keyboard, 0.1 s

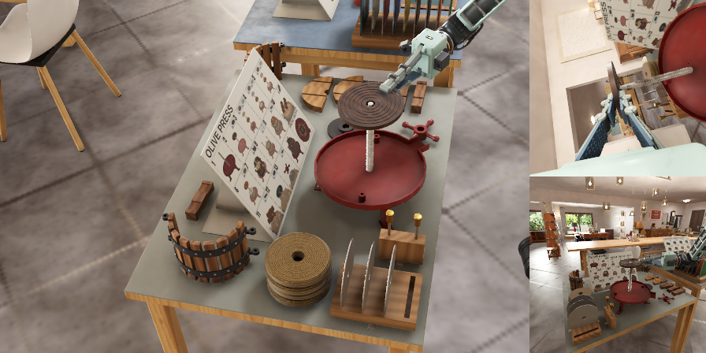R 194 984 1283, -70 8 -71, 5 100 6, 9. Base. Camera 1274, -6 69 72, 100 9 0

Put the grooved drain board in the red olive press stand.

> f15 i1 x9
